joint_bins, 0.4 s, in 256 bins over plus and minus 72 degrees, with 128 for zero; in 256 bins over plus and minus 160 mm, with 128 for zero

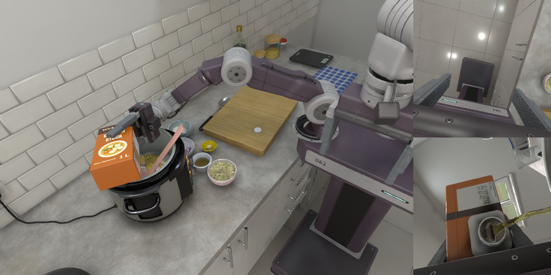R joints 54 56 69 108 80 -30, 593 -497 359, 94 31 15, 10 18 -98, 61. L joints -34 15 59 0 105 34, 345 -10 410, 0 0 -100, 0 -100 0, 110. Torso joints 742. Camera 755 32 807, -49 -55 -68, -67 73 -10

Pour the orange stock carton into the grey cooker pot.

129 136 119 135 140 142 119 128 128 128 128 128 128 255 128
